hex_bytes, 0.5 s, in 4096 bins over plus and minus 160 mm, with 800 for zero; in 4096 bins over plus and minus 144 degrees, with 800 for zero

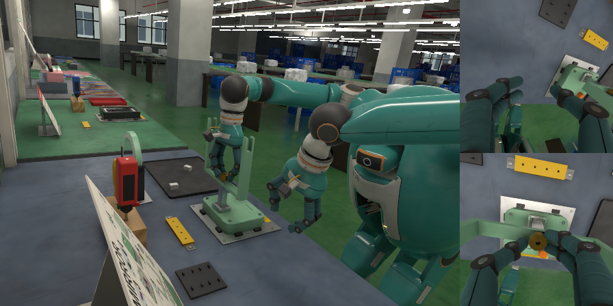R 19 330 811, -1 100 0, -67 -1 74, 23, tips 0 -21 145, 12 20 147, -12 19 146. L 149 320 586, -12 93 34, -71 -32 63, 39, tips 0 29 145, 12 -28 147, -12 -28 146. Base. Camera 483, 3 31 95, 100 -9 0

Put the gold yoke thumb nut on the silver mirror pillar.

7F08097F67FF7FF47DCF6800800800800800800800810802666BECA336C76D959AB08800800800800800800800800800800800800
